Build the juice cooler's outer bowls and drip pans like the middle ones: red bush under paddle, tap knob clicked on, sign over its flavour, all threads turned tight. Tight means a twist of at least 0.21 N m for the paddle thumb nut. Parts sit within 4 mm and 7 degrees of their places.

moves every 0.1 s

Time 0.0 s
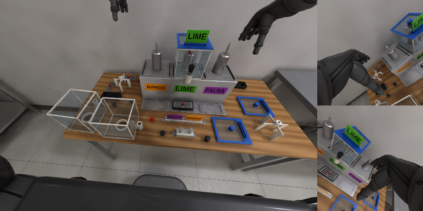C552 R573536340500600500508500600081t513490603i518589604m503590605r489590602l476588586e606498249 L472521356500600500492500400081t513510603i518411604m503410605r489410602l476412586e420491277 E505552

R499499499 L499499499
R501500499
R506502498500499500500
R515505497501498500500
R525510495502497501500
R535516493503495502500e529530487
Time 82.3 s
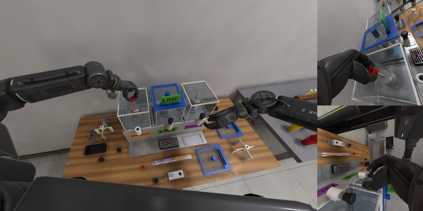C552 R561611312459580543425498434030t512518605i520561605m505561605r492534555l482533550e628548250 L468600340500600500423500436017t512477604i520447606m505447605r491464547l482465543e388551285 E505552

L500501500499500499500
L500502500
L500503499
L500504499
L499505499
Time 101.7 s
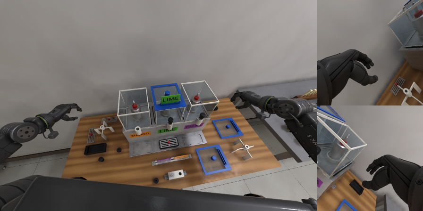C552 R603610336489594531473467591028t513519605i520559605m505559605r492534555l482533550e623586229 L397615326510591541477542412027t512481604i520441605m505441605r492466555l482467550e378569216 E505552

R524535443511516502500e442566432
R519536439510516501500e436553431
R513535436510515501500e437534431
R508533436509514500500e441516433
R504531439509513500500e445505438
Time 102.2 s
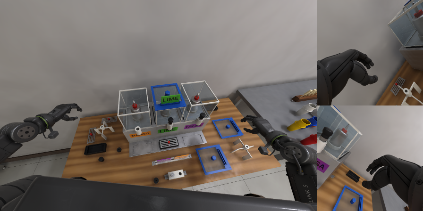C552 R611624311496587548495452587028t513519605i520559605m505559605r492534555l482533550e598606199 L397615326510591541477542412027t512481604i520441605m505441605r492466555l482467550e378569217 E505552

R501528444508512500500e450496445
R499524452507510500500
R499519462505508500500
R500512476503505500500
hold
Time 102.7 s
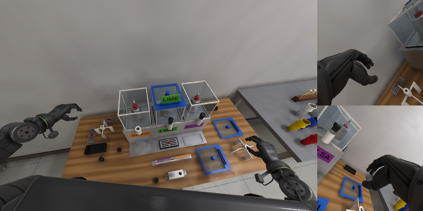C552 R612633292505582557507443582028t513519605i520559605m505559605r492534555l482533550e581603181 L397615326510591541477542412027t512481604i520441605m505441605r492466555l482467550e378569217 E505552

hold
hold
hold
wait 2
R500501501
hold
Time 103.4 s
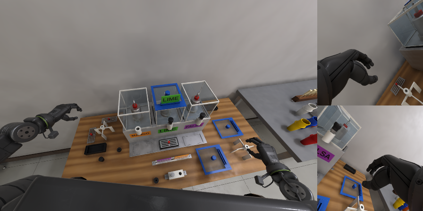C552 R612633291505582557507443582028t513519605i520559605m505559605r492534555l482533550e581603180 L397615326510591541477542412027t512481604i520441605m505441605r492466555l482467550e378569217 E505552

R500501501
hold
hold
R500498500 L501497500
R500491500e502491500 L501491500e500492500
R500482500e502482499 L501482500e500484500
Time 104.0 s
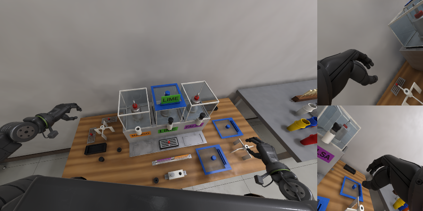C552 R611633292505582557507443582028t513519605i520559605m505559605r492534555l482533550e581604180 L397615326510591541477542412027t512481604i520441605m505441605r492466555l482467550e378570217 E505552

R501474500e502475499 L501474500e500477499
R501471500e501474500 L501471500e501476499
R501471500e500474500 L500470500e501475499
R500472500e500474500 L500471500e500474499
R500475500e500475500 L500474500e500474500
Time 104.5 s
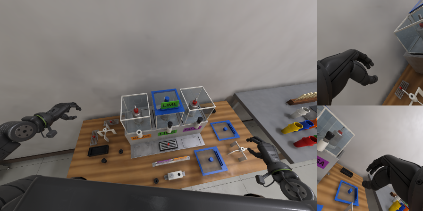C552 R611631292505582557507443582028t513519605i520559605m505559605r492534555l482533550e581603180 L397613326510591541477542412027t512481604i520441605m505441605r492466555l482467550e378570216 E505552

R500478500e500476500 L501478500e500475501
R500485500e499478501 L501485500e500477502
Re499487501
hold
hold
